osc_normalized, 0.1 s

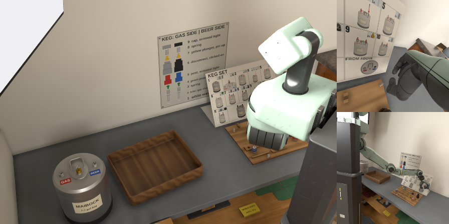R 332 -765 868, 0 0 -100, 27 -96 0, 5, tips 22 39 128, 24 73 131, 8 53 90, -13 49 80. Base. Camera -234 819 2115, 51 -58 -64, -76 -64 -3

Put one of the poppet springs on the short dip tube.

[0.000, 0.000, -0.058, 0.000, 0.000, 0.000, 0.92, 0.000, 0.000, 0.000, 0.000, 0.000, 0.000, 0.000, 0.000, 0.000, 0.000, 0.000, 0.000, 0.000, 0.000, 0.000]
